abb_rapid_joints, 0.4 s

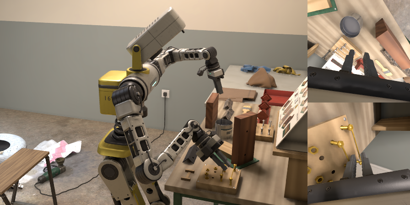R joints 25 30 -54 123 -14 -100 153, 454 -174 903, 74 -30 -60, 61 -7 79, 14. L joints 110 86 -96 123 89 -87 -116, 385 361 1051, 30 -1 -95, -43 89 -14, 24. Torso joints 427. Base. Camera 477 -1584 1667, -21 92 -33, 97 22 0
T_ROB_R: MoveAbsJ [25.2,30.1,-53.7,123.5,-14.1,-100.0,153.1], vmax, fine, tool0;
T_ROB_R: g_MoveTo 14.1;
T_ROB_L: MoveAbsJ [109.9,86.5,-95.8,123.1,88.5,-86.8,-116.5], vmax, fine, tool0;
T_ROB_L: g_MoveTo 24.0;
Set_torso [426.9];
Set_base [0.0,0.0,0.0];

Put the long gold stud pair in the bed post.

T_ROB_R: MoveAbsJ [22.8,28.9,-49.7,119.6,-14.5,-94.5,150.7], vmax, fine, tool0;
T_ROB_L: MoveAbsJ [110.0,86.4,-95.6,123.0,88.7,-87.0,-116.5], vmax, fine, tool0;
Set_torso [425.5];
